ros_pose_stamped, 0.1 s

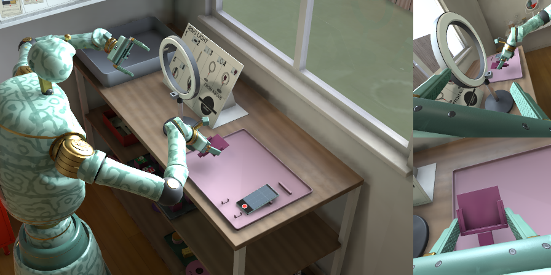R 634 -161 883, 71 4 -70, 5 -100 -1, 80. L 529 233 1085, 40 -91 -13, -74 -23 -63, 110. Base. Camera -227 -1600 2328, 39 66 -64, 86 -51 0
right_pose: {position: {x: 0.6341, y: -0.1608, z: 0.8833}, orientation: {x: -0.923, y: -0.024, z: -0.384, w: 0.014}}
right_gripper: {position: 0.0797}
left_pose: {position: {x: 0.5293, y: 0.2330, z: 1.0847}, orientation: {x: 0.454, y: -0.600, z: 0.641, w: 0.153}}
left_gripper: {position: 0.1100}
base: {forward: 0.0000, left: 0.0000, turn_left: 0.000}

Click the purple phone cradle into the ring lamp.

right_pose: {position: {x: 0.6070, y: -0.1327, z: 0.8943}, orientation: {x: -0.890, y: -0.027, z: -0.455, w: 0.018}}
right_gripper: {position: 0.0697}
left_pose: {position: {x: 0.5294, y: 0.2330, z: 1.0846}, orientation: {x: 0.455, y: -0.599, z: 0.641, w: 0.152}}
base: {forward: -0.0001, left: 0.0001, turn_left: 0.000}
